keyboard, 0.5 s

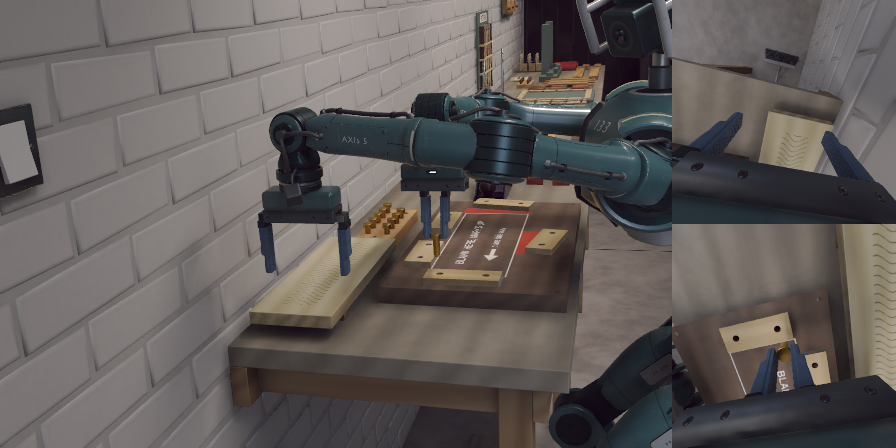R 148 411 1402, -2 99 -10, -95 1 31, 19. L -70 397 1211, 1 100 1, -95 0 30, 110. Base. Camera 523, -2 27 96, 100 6 0

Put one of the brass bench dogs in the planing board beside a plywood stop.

R> d1 f8 s21 x9
